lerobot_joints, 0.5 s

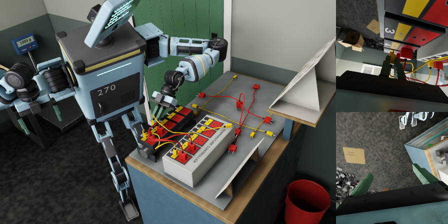R joints 138 77 -81 124 -63 115 -126, 321 -367 310, 0 0 -100, 0 100 0, 110. L joints 103 54 -91 138 66 -39 19, 383 52 148, 25 -73 -63, 95 32 0, 12. Torso joints 449. Base. Camera 1303 -342 936, -71 36 -60, 52 85 -11
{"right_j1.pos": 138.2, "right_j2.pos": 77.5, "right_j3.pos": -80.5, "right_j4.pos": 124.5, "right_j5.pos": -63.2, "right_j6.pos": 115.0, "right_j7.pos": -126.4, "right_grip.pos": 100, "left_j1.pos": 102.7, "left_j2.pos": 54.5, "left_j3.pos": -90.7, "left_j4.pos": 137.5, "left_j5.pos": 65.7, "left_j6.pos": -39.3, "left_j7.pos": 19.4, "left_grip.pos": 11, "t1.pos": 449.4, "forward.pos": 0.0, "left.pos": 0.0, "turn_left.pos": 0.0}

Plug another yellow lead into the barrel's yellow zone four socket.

{"right_j1.pos": 138.2, "right_j2.pos": 77.5, "right_j3.pos": -80.5, "right_j4.pos": 124.5, "right_j5.pos": -63.2, "right_j6.pos": 115.0, "right_j7.pos": -126.4, "right_grip.pos": 100, "left_j1.pos": 103.0, "left_j2.pos": 51.7, "left_j3.pos": -91.8, "left_j4.pos": 135.5, "left_j5.pos": 66.7, "left_j6.pos": -42.5, "left_j7.pos": 19.0, "left_grip.pos": 0, "t1.pos": 449.4, "forward.pos": 0.0, "left.pos": 0.0, "turn_left.pos": 0.0}
